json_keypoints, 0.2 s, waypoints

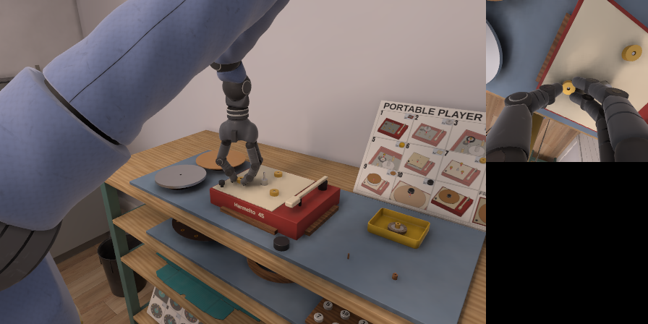R 696 -60 87, 0 0 -100, 43 -90 0, 13, tips 0 -19 176, 15 18 177, -15 16 177. Base. Camera 29 -657 506, 69 61 -39, 65 -76 -3
{"arm": {"points": [697.0, -60.7, 207.0, 689.2, -45.3, 87.0, 703.7, -75.5, 86.9], "thumb": [0.0, -19.0, 176.3], "index": [15.2, 18.3, 177.5], "middle": [-15.2, 15.7, 177.4]}, "base": [0.0, 0.0, 0.000]}

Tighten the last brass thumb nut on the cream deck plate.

{"arm": {"points": [698.6, -60.1, 207.8, 697.5, -50.3, 87.8, 697.9, -70.3, 87.8], "thumb": [0.0, -10.2, 173.3], "index": [15.2, 12.8, 175.8], "middle": [-15.2, 11.5, 175.6]}}
